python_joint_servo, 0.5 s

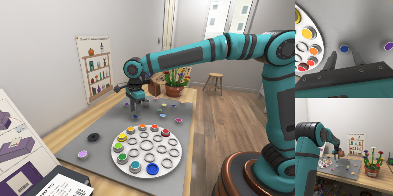R joints -25 19 86 0 75 139, 774 327 60, 0 0 -100, 91 -41 0, 46. Camera 414 820 417, 46 -78 -42, -86 -52 2
arm.servo_j([-0.431, 0.338, 1.494, -0.006, 1.303, 2.430])
arm.gripper.move(0.046)

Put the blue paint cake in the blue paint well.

arm.servo_j([-0.429, 0.346, 1.531, -0.006, 1.258, 2.428])
